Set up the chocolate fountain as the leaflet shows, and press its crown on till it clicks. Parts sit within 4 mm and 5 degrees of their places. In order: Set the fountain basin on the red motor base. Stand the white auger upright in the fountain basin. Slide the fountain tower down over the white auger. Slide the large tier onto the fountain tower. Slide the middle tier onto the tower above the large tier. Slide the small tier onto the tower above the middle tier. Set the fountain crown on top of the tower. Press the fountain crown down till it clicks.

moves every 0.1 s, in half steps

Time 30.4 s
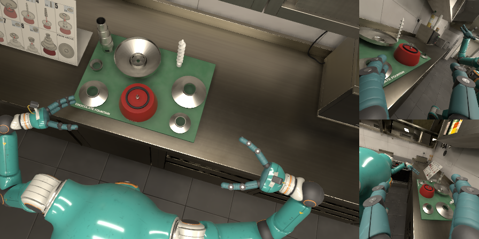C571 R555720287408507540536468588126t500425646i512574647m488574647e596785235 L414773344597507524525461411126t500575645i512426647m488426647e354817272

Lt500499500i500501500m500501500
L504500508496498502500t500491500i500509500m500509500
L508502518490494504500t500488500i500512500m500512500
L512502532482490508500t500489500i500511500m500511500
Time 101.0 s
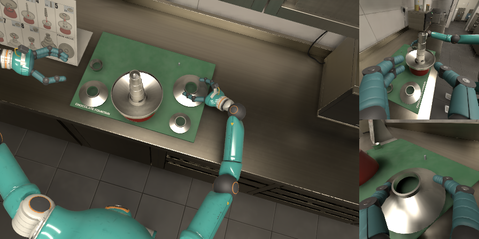C571 R539799388438542566576511564098t500435645i512535647m488564647e560780276 L414728368594535505506500400061t500540645i512461647m488462647e349761313

Ri500495500
Ri500495500
Ri500495500
Ri500495500
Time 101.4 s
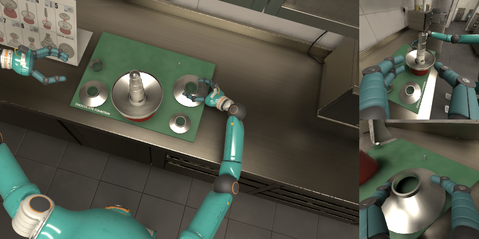C571 R539799388438542566576511564095t500435645i512530647m488564647e560780276 L414728368594535505506500400061t500540645i512461647m488462647e349761313

Ri500494500
Ri500494500
Ri500494500
Ri500494500
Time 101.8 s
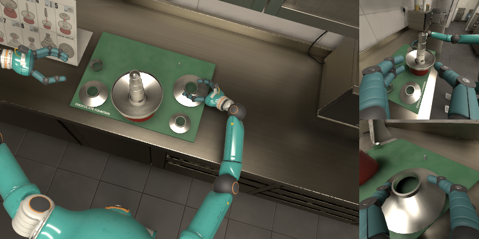C571 R539799388438542566576511564092t500435645i512523647m488564647e560780276 L414728368594535505506500400061t500540645i512461647m488462647e349761313

Ri500494500
Ri500494500
Ri500494500
Ri500494500
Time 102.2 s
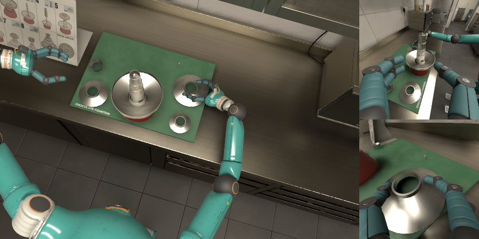C571 R539799388438542566576511564089t500435645i512517647m488564647e560780276 L414728368594535505506500400061t500540645i512461647m488462647e349761313

Ri500494500
Ri500494500
Ri500494500
Ri500494500
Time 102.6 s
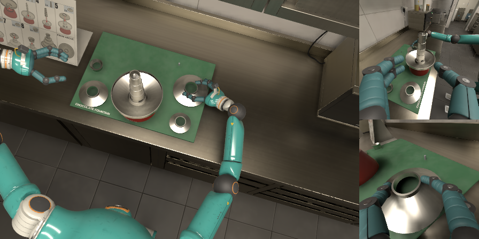C571 R539799388438542566576511564085t500435645i512510648m488564647e560780276 L414728368594535505506500400061t500540645i512461647m488462647e349761313

Rt500513500i500498499m500499500
Rt500517501i500496498m500496501
Rt500519501i500493496m500492502
Ri500488495m500491502
Ri500486494
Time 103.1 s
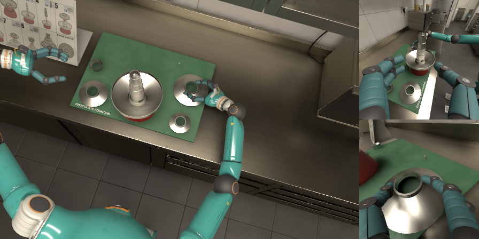C571 R539799388438542566576511564079t500442645i512512648m488564647e560780276 L414728368594535505506500400061t500540645i512461647m488462647e349761313

hold
hold
R500484500
R498466500
R496448498502500500500
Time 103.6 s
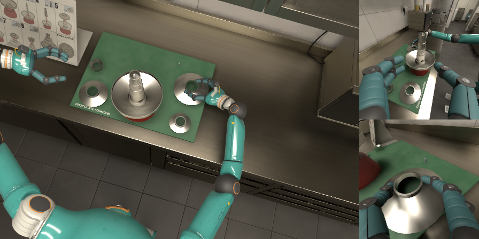C571 R538795388438542566576511564079t500442645i512512648m488564647e561779276 L414728368594535505506500400061t500540645i512461647m488462647e349761313

R496440494
R496446492
R496460492
R498478494
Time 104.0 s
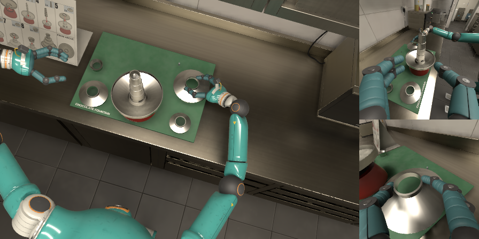C571 R538785387438542567576510564079t500442645i512512648m488564647e564776275 L414728368594535505506500400061t500540645i512461647m488462647e349761313

hold
hold
hold
R498480500
R494456500
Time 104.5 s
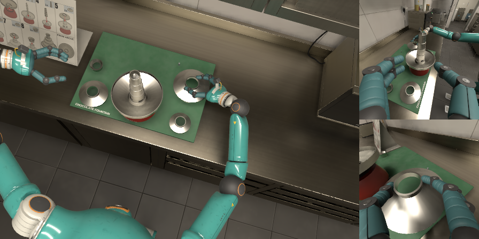C571 R537783387438541566576510564079t500442645i512512648m488564647e565775275 L414728368594535505506500400061t500540645i512461647m488462647e349761313

R488430504
R482414508
R476404512
R472406512
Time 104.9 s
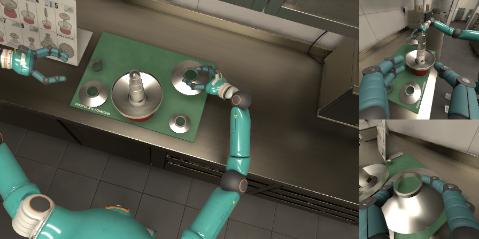C571 R534765388438541566576510565079t500442645i512512648m488564647e564765278 L414728368594535505506500400061t500540645i512461647m488462647e349761313

R468404510
R462404507
R456406503
R450410497
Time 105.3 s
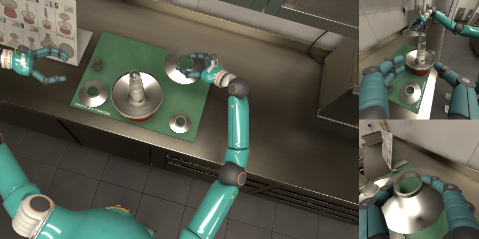C571 R525744390438542566576510565079t500442645i512512648m488564647e560753283 L414728368594535505506500400061t500540645i512461647m488462647e349761313

R442416489
R436424483
R430432475
R424442469e488482506
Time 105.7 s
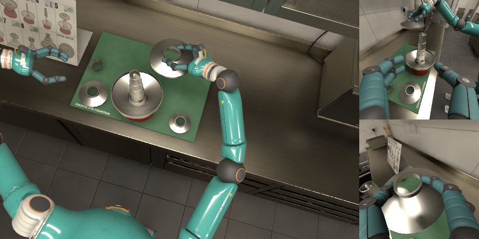C571 R511728386438542566576510564079t500442645i512512648m488564647e557744285 L414728368594535505506500400061t500540645i512461647m488462647e349761313

R419452461
R417464455
R421480453
R427488455
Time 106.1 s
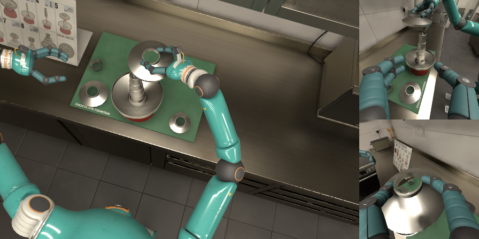C571 R493719377438542567576510564079t500442645i512512648m488564647e555742285 L414728368594535505506500400061t500540645i512461647m488462647e349761313

R438504463500498500500
R452518471
R468530482
R482530490
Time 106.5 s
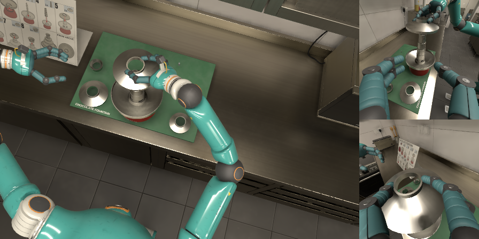C571 R482723371438542567576509565079t500442645i512512648m488564647e556744285 L414728368594535505506500400061t500540645i512461647m488462647e349761313

R492520494
hold
hold
hold
hold
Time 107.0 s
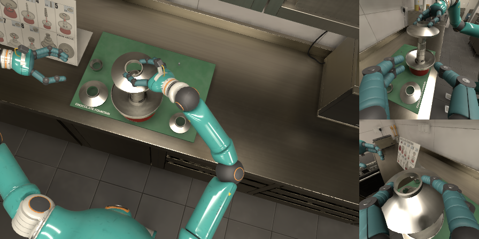C571 R481726370438542566576510565079t500442645i512512648m488564647e556746285 L414728368594535505506500400061t500540645i512461647m488462647e349761313

R502518498
R502540496
R502558498i500487495m500492501
R500566500
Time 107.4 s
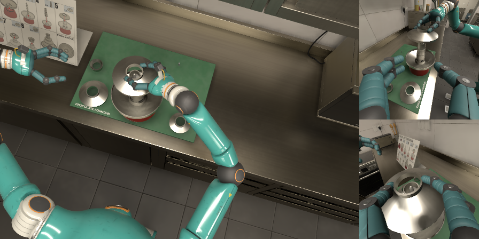C571 R481733370438542566576510565079t500442645i512512648m488564647e558751284 L414728368594535505506500400061t500540645i512461647m488462647e349761313

R500566500
R500556498
R500550498
R500544500
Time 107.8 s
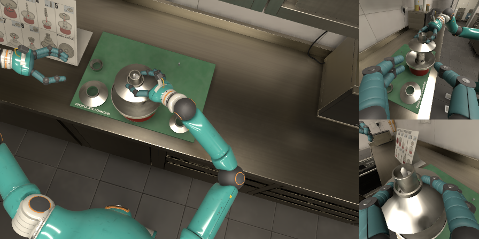C571 R481747370438542567576509565079t500442645i512512648m488564647e561760282 L414728368594535505506500400061t500540645i512461647m488462647e349761313

R500538500
R500532498
R500518498
R500504500
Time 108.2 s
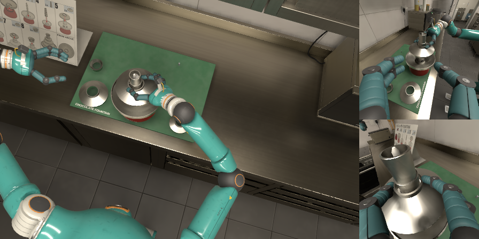C571 R481754370438542567576509565079t500442645i512512648m488564647e561764280 L414728368594535505506500400061t500540645i512461647m488462647e349761313

hold
hold
hold
R500512500500500502500
R500526502500500504500
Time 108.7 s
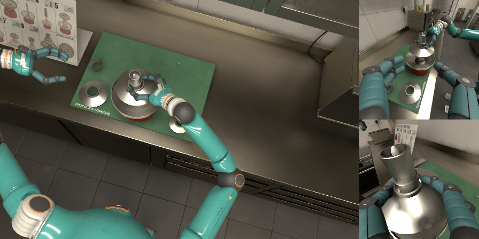C571 R481755370438541567576510565079t500442645i512512648m488564647e561765280 L414728368594535505506500400061t500540645i512461647m488462647e349761313

R500538502
R500538500
R498536498
R498530498
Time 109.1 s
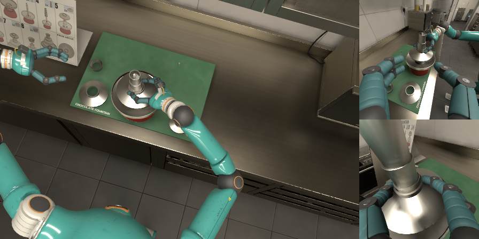C571 R481763370438541567576510565079t500442645i512512648m488564647e562770279 L414728368594535505506500400061t500540645i512461647m488462647e349761313

R500524500
R500520500
hold
hold
